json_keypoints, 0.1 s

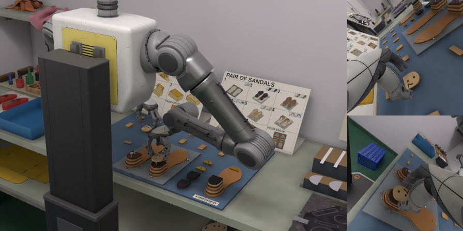R 268 -54 90, 0 0 -100, 1 100 0, 39, tips 14 21 134, 26 76 136, 7 77 135, -11 46 60. L 563 205 50, 0 0 -100, 0 100 0, 64, tips 12 -10 134, 26 -91 135, 7 -91 135, -11 -43 71. Base. Camera -1089 -947 989, 78 48 -41, 53 -85 3
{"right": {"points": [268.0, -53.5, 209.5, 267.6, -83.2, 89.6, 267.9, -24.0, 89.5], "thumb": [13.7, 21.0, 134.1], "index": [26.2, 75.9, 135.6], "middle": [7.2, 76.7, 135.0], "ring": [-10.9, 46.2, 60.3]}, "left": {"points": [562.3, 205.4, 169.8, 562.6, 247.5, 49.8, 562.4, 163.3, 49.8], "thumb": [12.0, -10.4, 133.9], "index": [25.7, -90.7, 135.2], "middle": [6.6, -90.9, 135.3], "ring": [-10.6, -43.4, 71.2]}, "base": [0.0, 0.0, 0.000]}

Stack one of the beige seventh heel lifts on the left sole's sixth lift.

{"right": {"points": [269.7, -54.2, 203.1, 267.3, -75.4, 83.0, 268.6, -30.9, 83.3], "thumb": [13.2, 43.0, 129.1], "index": [24.7, 64.8, 133.3], "middle": [6.4, 67.5, 132.1], "ring": [-10.9, 45.7, 60.5]}, "left": {"points": [562.3, 205.5, 169.8, 562.7, 247.4, 49.8, 562.4, 163.4, 49.9], "thumb": [12.1, -10.2, 133.9], "index": [25.7, -90.9, 135.2], "middle": [6.6, -91.1, 135.4], "ring": [-10.7, -43.4, 71.3]}, "base": [0.0, 0.1, 0.000]}
